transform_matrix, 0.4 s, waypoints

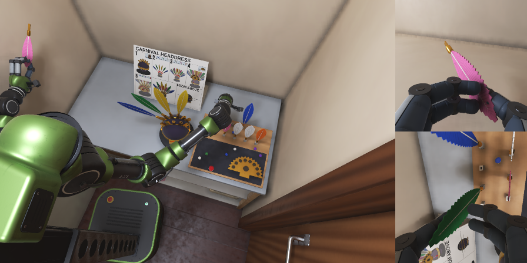R 567 -593 1017, 43 -8 -90, -89 16 -43, 20, tips 0 -20 145, 12 17 143, -12 17 143. L 558 263 1274, 92 5 38, 38 1 -93, 0, tips 0 22 146, 12 13 123, -12 14 121. Base. Camera -46 -524 2022, 42 5 -91, 11 -99 0
right matrix: -0.174 -0.888 0.426 0.567 -0.985 0.157 -0.075 -0.593 0.000 -0.432 -0.902 1.017; gripper: 0.020; thumb: 0.000 -0.020 0.145; index: 0.012 0.017 0.143; middle: -0.012 0.017 0.143
left matrix: 0.049 0.377 0.925 0.558 -0.999 0.009 0.049 0.263 0.010 -0.926 0.377 1.274; gripper: 0.000; thumb: 0.000 0.022 0.146; index: 0.012 0.013 0.123; middle: -0.012 0.014 0.121
base: 0.000 0.000 0.000

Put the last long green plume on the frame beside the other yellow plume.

right gripper: 0.004; thumb: 0.000 -0.019 0.145; index: 0.012 0.002 0.136; middle: -0.012 0.002 0.136
left matrix: 0.049 0.379 0.924 0.558 -0.999 0.009 0.050 0.263 0.011 -0.925 0.379 1.274; thumb: 0.000 0.008 0.141; index: 0.012 0.015 0.122; middle: -0.012 0.017 0.120
